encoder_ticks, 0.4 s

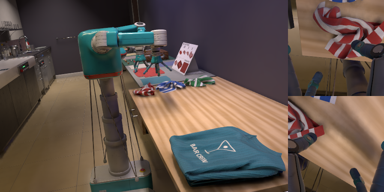R joints 85 25 -83 101 -94 80 3, 367 -11 974, -1 1 -100, 0 -100 -1, 81, tips 0 -49 123, 96 0 108, 0 46 123, -96 0 108. L joints 84 54 -93 140 -102 74 70, 269 171 972, 0 1 -100, 83 -56 -1, 72, tips 0 41 123, 96 0 109, 0 -44 123, -96 0 108. Torso joints 521. Base. Camera 135 -1802 1357, 6 96 -29, 99 -10 -11
3019,2333,1109,3200,977,2958,2081,81,0,-49,123,96,0,108,0,46,123,-96,0,108,3006,2661,995,3641,888,2887,2845,72,0,41,123,96,0,109,0,-44,123,-96,0,108,521,0,0,2048

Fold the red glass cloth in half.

2981,2268,1074,3174,918,2930,2285,68,0,-39,123,96,0,107,0,37,123,-95,0,108,2945,2632,905,3671,728,2857,2735,57,0,35,123,97,0,109,0,-34,123,-96,0,108,521,0,0,2048
